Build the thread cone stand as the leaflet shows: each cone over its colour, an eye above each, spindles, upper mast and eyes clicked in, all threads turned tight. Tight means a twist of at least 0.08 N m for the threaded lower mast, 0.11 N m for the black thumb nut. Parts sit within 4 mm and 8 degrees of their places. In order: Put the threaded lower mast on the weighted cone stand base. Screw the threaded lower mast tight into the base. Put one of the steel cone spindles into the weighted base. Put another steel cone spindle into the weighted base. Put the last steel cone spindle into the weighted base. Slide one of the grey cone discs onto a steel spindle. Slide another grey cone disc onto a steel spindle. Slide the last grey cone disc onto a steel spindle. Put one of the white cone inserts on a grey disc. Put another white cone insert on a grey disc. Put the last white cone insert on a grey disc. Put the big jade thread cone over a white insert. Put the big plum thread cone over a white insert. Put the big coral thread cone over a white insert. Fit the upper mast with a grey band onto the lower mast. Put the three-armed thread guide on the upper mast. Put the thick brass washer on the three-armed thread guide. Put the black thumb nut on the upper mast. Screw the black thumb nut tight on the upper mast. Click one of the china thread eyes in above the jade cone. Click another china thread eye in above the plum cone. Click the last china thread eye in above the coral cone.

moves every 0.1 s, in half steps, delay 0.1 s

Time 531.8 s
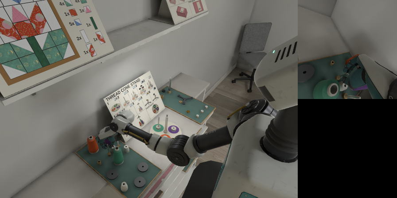C538 R450714421500600500400500505009t516534624i524557625m507559625r490540566l478539560e538663375

Ri500495500m500495500
Rt499504500i500495500m500495500
Rt499502500m499495500
Rt500503499i499498499m499499499r500500499l501500499
R501498498t500504498r500500497l501500498
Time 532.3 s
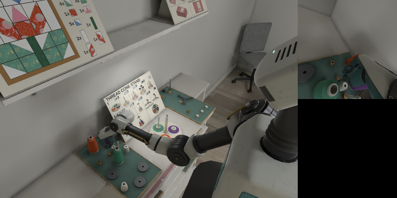C538 R450714421500600500400500505001t515536625i523551625m506554626r490540566l479539560e538663375

Rt500506498i500498499m500497498l501500497
Rt500505499r500500497
Rr500501498l500500498
Rr500501498
Rl500501498
R499494497
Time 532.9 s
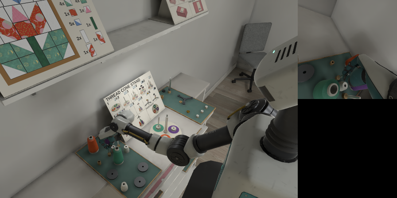C538 R450714421500600500400500505000t516538624i524549625m506554625r490541561l479540556e538663375

R500474496
R505452499500502500500
R530442503500512500500
R560452511500524500500
R585472516500534500500
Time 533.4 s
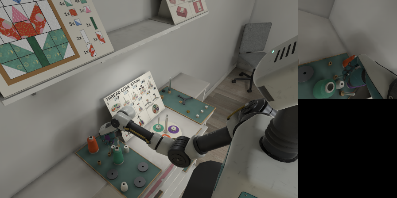C538 R456706422500600500401500512000t516538624i524550625m506554625r490541561l479540555e542666373

R593484518500538500500
R597494520498542499500
R595494519498542499500
R597496520499542497500
R595496519501540498500
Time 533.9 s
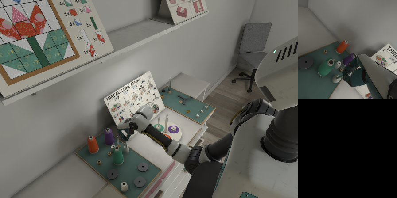C538 R479704427499600500411500545000t516538624i524550625m506554625r490541561l479540555e560676369

R597496520501540498500
R597494520500540500500
R595494519500540500500
R595496519501540498500
R593496518501540498500
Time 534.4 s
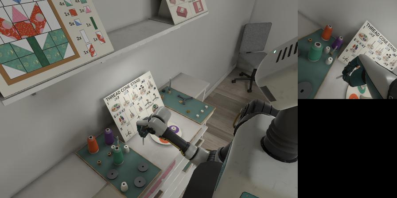C538 R502703433499600500431500573000t516538624i524550625m506554625r490541561l479540555e579681370

R595496519499542497500
R595496519498542499500
R594494521500540500500
R594496521501540498500
R594496521501540498500
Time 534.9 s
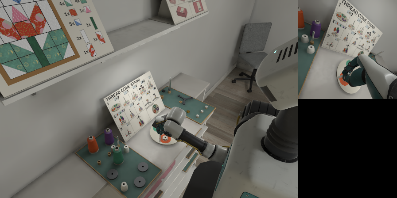C538 R526703438500600500460500592000t516538624i524550625m506554625r490541561l479540555e601679375

R591496526500542500500
R584494534500540500500
R571496554498542499500
R551496573499540497500
R524498587499534497500
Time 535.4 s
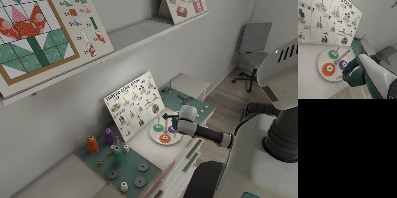C538 R546702450500600500495500600000t516538624i524550625m506554625r490541561l479540555e618668389

R503498592501524498500
R492504587
R491508576
R493518549
R497524526
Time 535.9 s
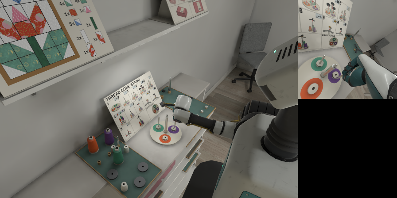C538 R545705470500600499505501600000t516538624i524550625m506554625r490541561l479540555e611665399

R498518508
hold
hold
R499498497
hold
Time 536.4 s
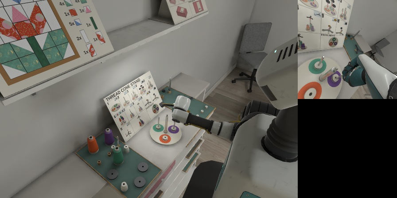C538 R545707471500600500505500600000t516538624i524550625m506554625r490541561l479540555e610666398

R499498497
hold
hold
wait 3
R497496498
hold
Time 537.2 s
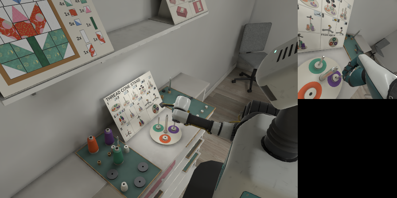C538 R545707471500600500505500600000t516538624i524550625m506554625r490541561l479540555e610666398

hold
R498498499
hold
hold
R501496503
R499498506
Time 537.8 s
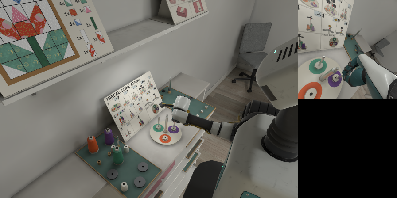C538 R545708471500600500505500600000t516538624i524550625m506554625r490541561l479540555e609666398

hold
hold
R501496498
hold
hold
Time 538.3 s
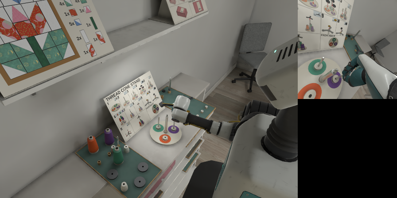C538 R545708472500600500505500600000t516538624i524550625m506554625r490541561l479540555e609666399

hold
hold
hold
R498502499
R498508499
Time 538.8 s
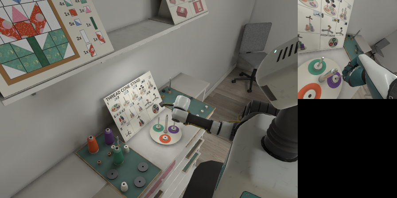C538 R545708472500600500505500600000t516538624i524550625m506554625r490541561l479540555e609666398

R498510499
R498508499
R498506499
R499506497
R499504497
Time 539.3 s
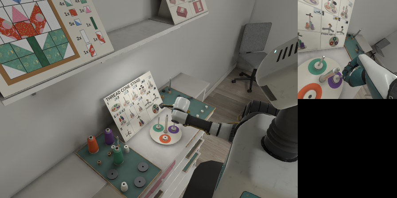C538 R545711472500600500505500600000t516538624i524550625m506554625r490541561l479540555e608667397

hold
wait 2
R498500499
R498504499t499503499m500497499
R499504497t500501500m500499500
Rt500499500i500501500m500501500
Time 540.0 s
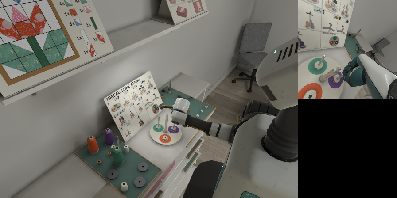C538 R545712472501600500505500600000t516538624i524549625m507555626r490541561l479540555e607667397

Rt500497500i500504500m500503500
R498498499t500495500i501506500m500505500
Rt500486500i500520500m500516499r500500502l500500502
Rt499489500i500517501m500513500r500499503
Rm500508500r500499503
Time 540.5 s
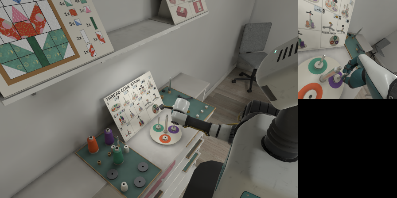C538 R545712472500600500505500600020t516529624i524563625m507566625r490541562l478540556e607668397

Ri500503500r500500502l500500502
Rr500500502
hold
Rl500499501
R499492497
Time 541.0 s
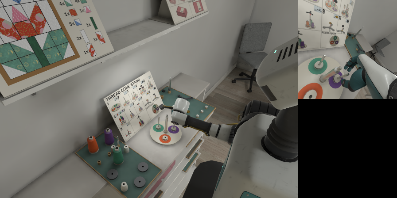C538 R545712472500600500505500600030t515524624i524569625m507570626r490540565l478540558e607668397

R499478497
R499464497l501500501
R502462497
R501470494
R500482496
